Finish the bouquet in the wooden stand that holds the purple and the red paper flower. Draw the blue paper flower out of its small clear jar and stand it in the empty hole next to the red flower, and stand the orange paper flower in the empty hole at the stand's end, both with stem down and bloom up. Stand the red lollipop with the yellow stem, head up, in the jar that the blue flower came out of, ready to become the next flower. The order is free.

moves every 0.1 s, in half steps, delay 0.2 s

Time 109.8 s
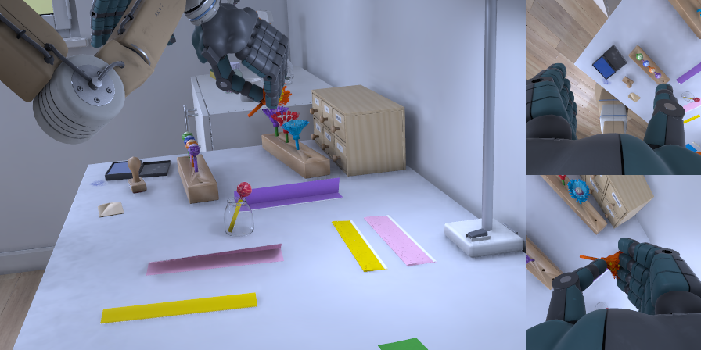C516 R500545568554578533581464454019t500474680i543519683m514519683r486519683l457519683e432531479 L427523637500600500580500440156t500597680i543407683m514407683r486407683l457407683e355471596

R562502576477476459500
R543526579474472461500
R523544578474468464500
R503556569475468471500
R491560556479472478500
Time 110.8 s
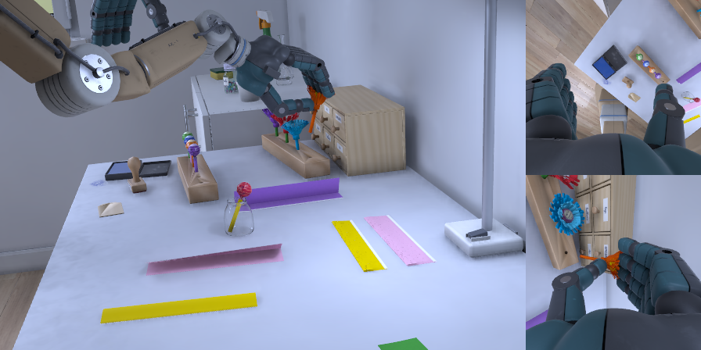C516 R520557603575554538556417507019t500474680i543519683m514519683r486519683l457519683e423529508 L427523638500600500580500440156t500597680i543407683m514407683r486407683l457407683e355472596

R496514499
R496506499
R496500499500498500500
hold
hold
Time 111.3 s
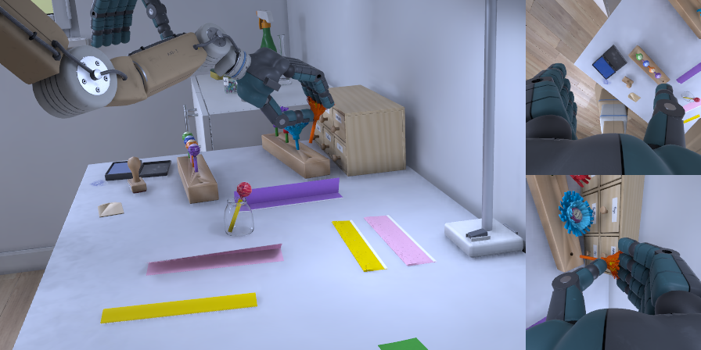C516 R520562604575554538555417509019t500474680i543519683m514519683r486519683l457519683e422529508 L427523637500600500580500440156t500597680i543407683m514407683r486407683l457407683e355472596

hold
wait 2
R497492497
hold
R496494499
hold
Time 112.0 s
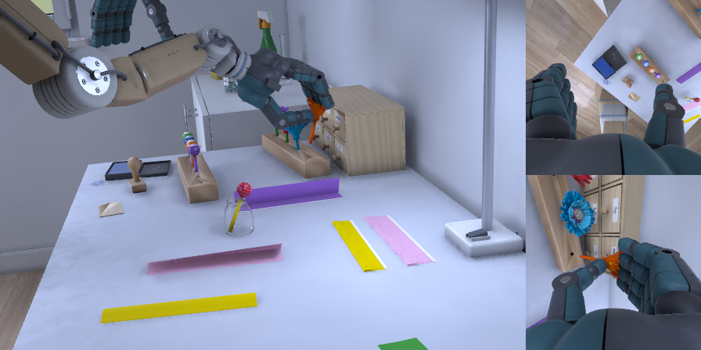C516 R520563604575554539555417509019t500474680i543519683m514519683r486519683l457519683e422530508 L427523637500600500580500440156t500597680i543407683m514407683r486407683l457407683e355472596

hold
R496498499
R494500500
R494504500
R494504500
R493504498
R493504498
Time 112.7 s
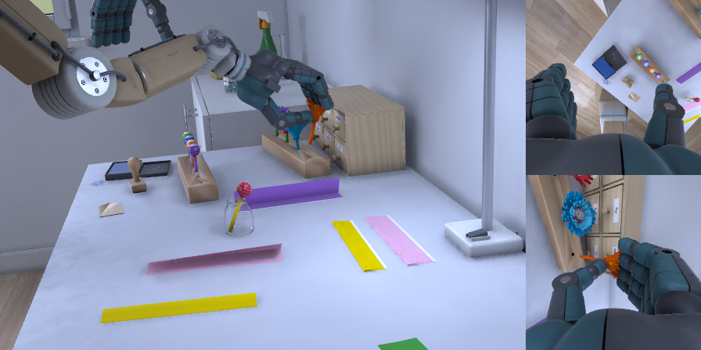C516 R520563604575554539555417509019t500474680i543519683m514519683r486519683l457519683e422530508 L427523637500600500580500440156t500597680i543407683m514407683r486407683l457407683e355472596

R493504498
R494504500
R494504500
R494504500
R494504500
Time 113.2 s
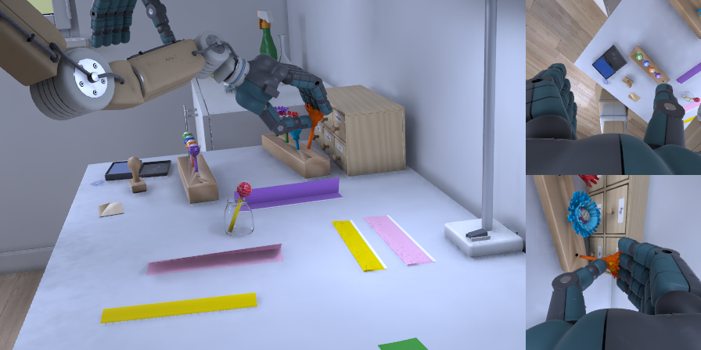C516 R519566604575554539555417510019t500474680i543519683m514519683r486519683l457519683e421530508 L427523637500600500580500440156t500597680i543407683m514407683r486407683l457407683e355472596

R493504498 L487496493
R494502500
R499504499 L489498494
R501502499
R503502497
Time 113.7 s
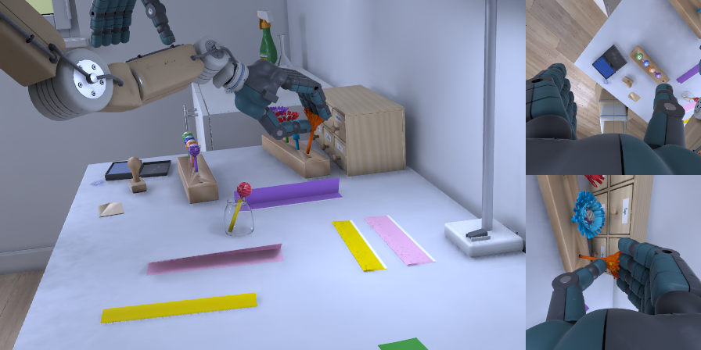C516 R518569604575554539555417509019t500474680i543519683m514519683r486519683l457519683e420531509 L427522637500600500580500440156t500597680i543407683m514407683r486407683l457407683e354473596

R503502497
R504502496
R500502497500500497500
R492498500499500493500
R486498500497500489500
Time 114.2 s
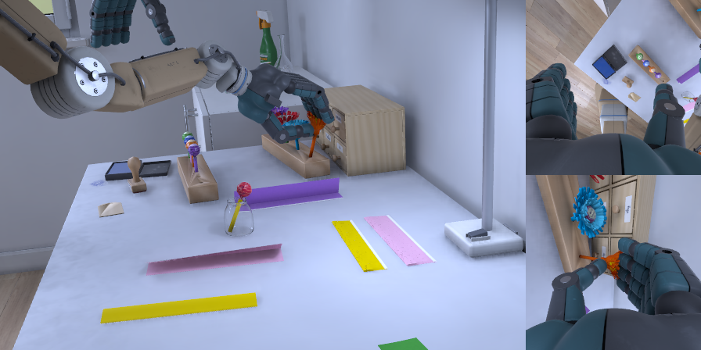C516 R520571604575554539555417509019t500474680i543519683m514519683r486519683l457519683e421530509 L427523637500600500580500440156t500597680i543407683m514407683r486407683l457407683e355472596

R486496500499500487500
R486498500499500487500
R486496500499500487500
R486498500497502489500
R486496500497502489500
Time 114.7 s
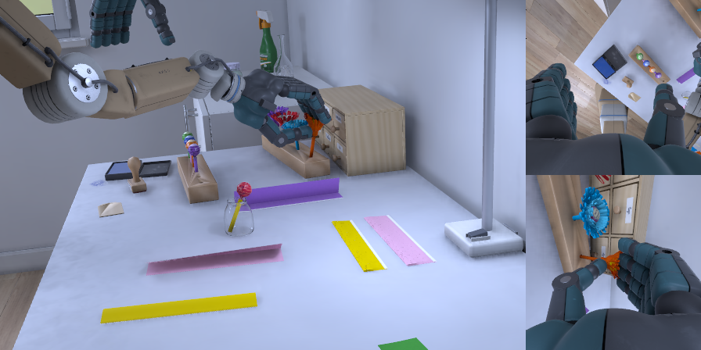C516 R518571604579547539547412511019t500474680i543519683m514519683r486519683l457519683e418532509 L427523637500600500580500440156t500597680i543407683m514407683r486407683l457407683e355472596

R486496500499500487500
R484498501499500487500
R486498500497500489500
R486496500497500489500
R489500500499500493500
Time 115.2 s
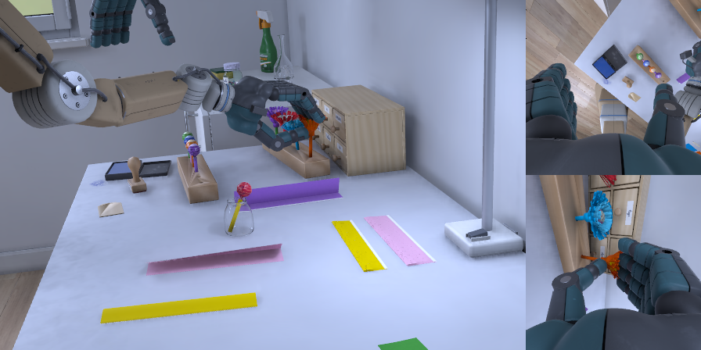C516 R515572605584539537538408512019t500474680i543519683m514519683r486519683l457519683e413534510 L427523637500600500580500440156t500597680i543407683m514407683r486407683l457407683e355472596

R492502500500500497500
R496504499
R497506497
R497504497
R496504499
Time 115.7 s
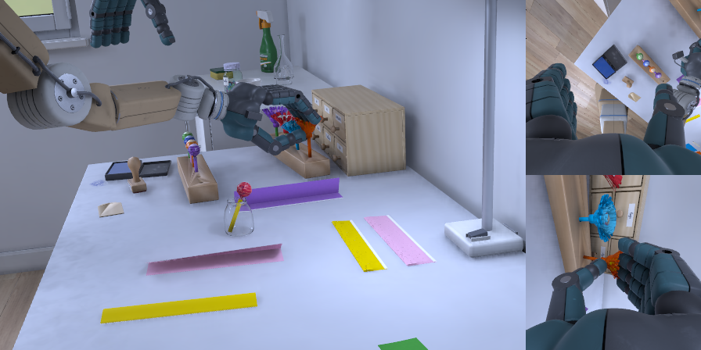C516 R513574605587534537532406513019t500474680i543519683m514519683r486519683l457519683e411535511 L427523637500600500580500440156t500597680i543407683m514407683r486407683l457407683e355472596

R496504499
R496504499
R496504499
R497506497
R497502497
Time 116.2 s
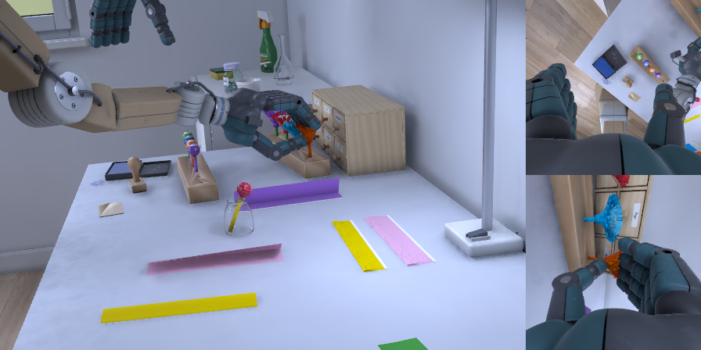C516 R513576605587534537532406513019t500474680i543519683m514519683r486519683l457519683e411534512 L427523637500600500580500440156t500597680i543407683m514407683r486407683l457407683e355472596

hold
hold
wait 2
R494494497t500503499i500499500m500499500r500499500l500499500
R493494496t500499500i500501500m500499500r500501500l500501500
R492494497m500501500
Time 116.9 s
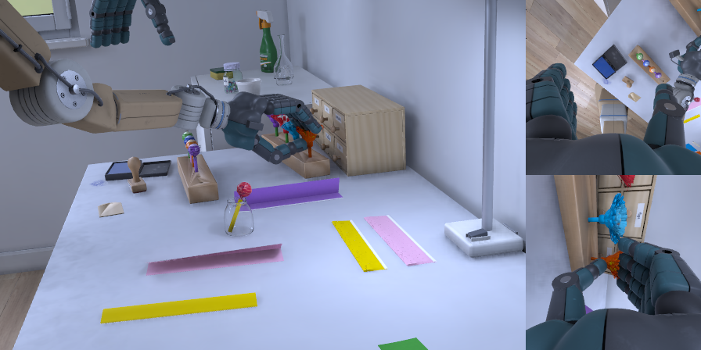C516 R513578605586534537532406513019t500474680i543519683m514519683r486519683l457519683e411534512 L427523637500600500580500440156t500597680i543407683m514407683r486407683l457407683e355472596

R492494497t500498500i500502500m500502500r500502500l500502500
Rt500497500i500503500m500503500r500503500l500503500
R496494496t500496500i500503500m500503500r500503500l500503500
Rt500491500i500511500m500511500r500511500l500511500
Rt500491500i500512500m500512500r500512500l500512500
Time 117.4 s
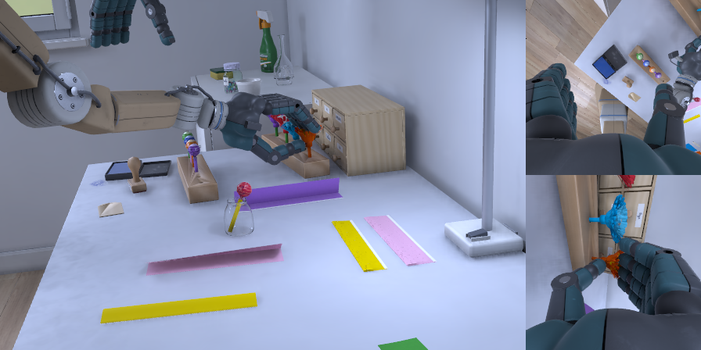C516 R512579605586534537532406513024t500472680i543521683m514521683r486521683l457521683e411534512 L427523637500600500580500440156t500597680i543407683m514407683r486407683l457407683e355472596

Rt500494500
hold
R496492499
hold
R496492499
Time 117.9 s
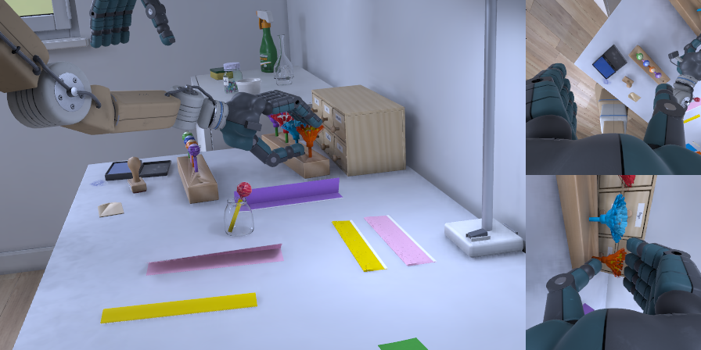C516 R513579605586534537532406513043t500464680i543533684m514533684r486533684l457533684e411534512 L427523637500600500580500440156t500597680i543407683m514407683r486407683l457407683e355472596

hold
hold
hold
hold
R479490490
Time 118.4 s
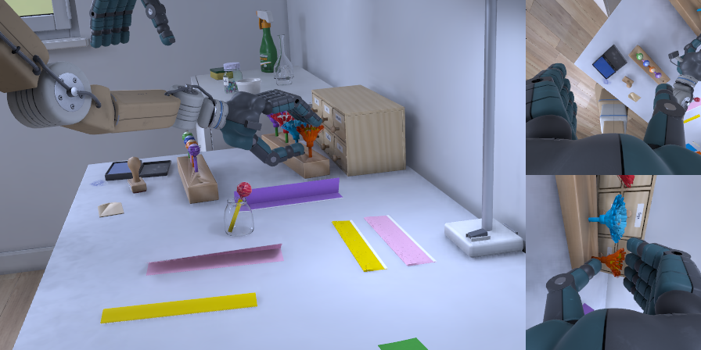C516 R512578605586534537532406513044t500464680i543533684m514533684r486533684l457533684e411534512 L427523637500600500580500440156t500597680i543407683m514407683r486407683l457407683e355472596

R462484484
R455468479
R456446481
R458422482
R458410485
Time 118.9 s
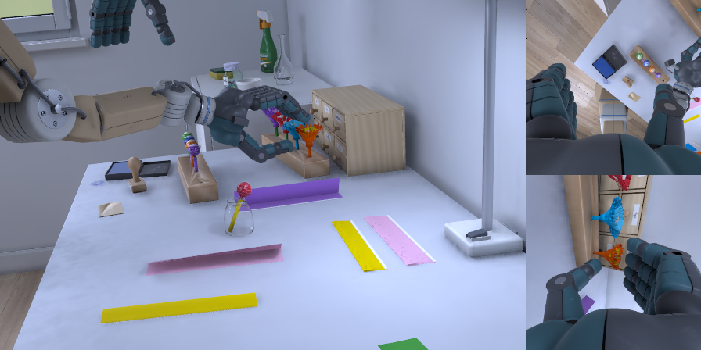C516 R506575602586535537532406513044t500464680i543533684m514533684r486533684l457533684e405539507 L427523637500600500580500440156t500597680i543407683m514407683r486407683l457407683e355472596

R463416485
R469434488
R479454493
R487470496
hold
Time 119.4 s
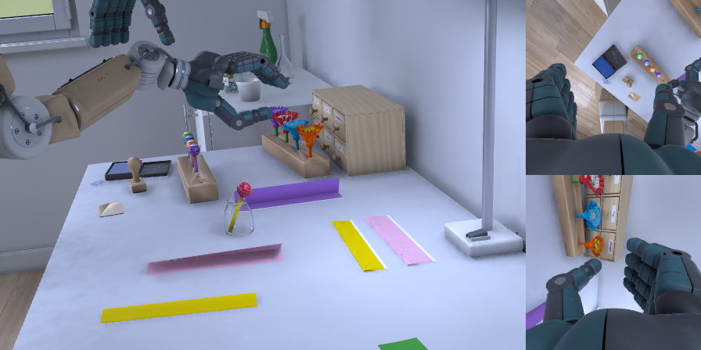C516 R496554598586535537532406513044t500464680i543534684m514534684r486534684l457534684e396544502 L426523637500600500580500440156t500597680i543407683m514407683r486407683l457407683e355472596

hold
hold
hold
hold
hold
